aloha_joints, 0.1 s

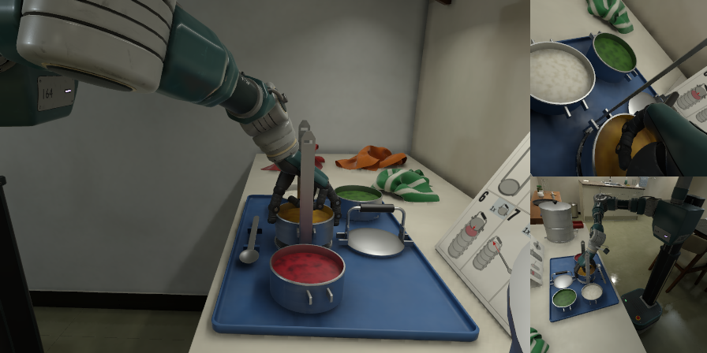R joints 86 40 -107 105 54 -58 67, 547 -67 58, -14 -2 -99, 97 20 -14, 63, tips 10 -6 123, 19 31 85, 3 115 123, -15 113 119, -18 33 81. Torso joints 688. Camera 432 -657 325, 9 95 -30, 100 -9 -1
[1.509, 0.692, -1.862, 1.826, 0.950, -1.007, 1.171, 0.66, 0.010, -0.006, 0.123, 0.019, 0.031, 0.085, 0.003, 0.115, 0.123, -0.015, 0.113, 0.119, -0.018, 0.033, 0.081, 0.688]

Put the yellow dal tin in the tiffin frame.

[1.483, 0.686, -1.866, 1.814, 0.919, -0.994, 1.183, 0.51, 0.007, 0.021, 0.124, 0.019, 0.031, 0.086, 0.004, 0.098, 0.127, -0.013, 0.098, 0.123, -0.017, 0.033, 0.081, 0.688]
